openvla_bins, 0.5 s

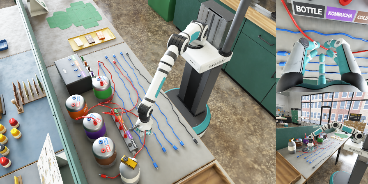R 40 254 1389, 0 63 78, 34 -73 59, 29, tips 0 -23 145, 22 -7 144, 13 18 144, -13 18 144, -22 -7 144. Base. Camera 1285, 0 -63 -78

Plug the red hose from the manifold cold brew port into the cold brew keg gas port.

128 145 147 128 128 128 61 128 128 128 128 128 128 128 128 128 128 128 128 128 128 128 128 128 128
